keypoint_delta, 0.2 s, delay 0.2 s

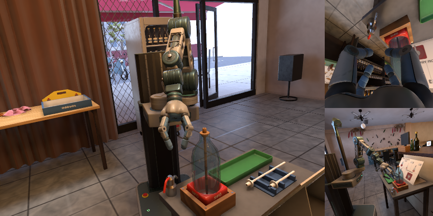R 21 327 677, -5 82 -57, 69 -39 -61, 50, tips 0 -34 157, 35 0 158, 0 35 158, -35 0 157. Camera 523, -2 27 96, 100 9 0

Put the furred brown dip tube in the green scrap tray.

R522494520486467448513464473t500499500i500500500m500500500r500500500
